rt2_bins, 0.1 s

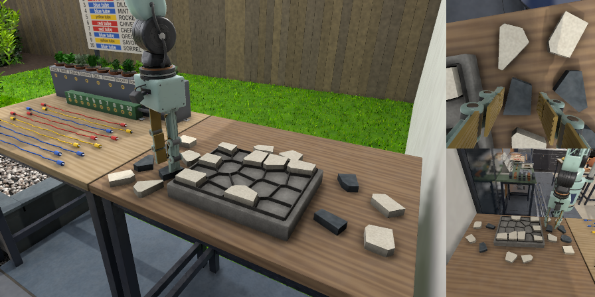R 560 -273 54, 0 0 -100, 29 96 0, 58. Camera -16 -826 472, 76 48 -44, 53 -85 -2

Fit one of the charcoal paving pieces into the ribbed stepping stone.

0 128 128 128 128 128 128 171
